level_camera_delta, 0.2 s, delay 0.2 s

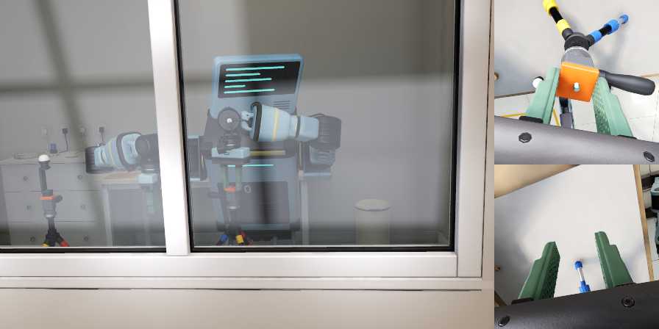R -322 426 1666, -1 100 0, 22 0 98, 38. L -61 350 1595, 0 100 0, -87 0 49, 35. Base. Camera 643, -1 17 98, 100 4 0

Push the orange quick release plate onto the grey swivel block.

R500499500500500500500 L500492500500500500490 B500500500
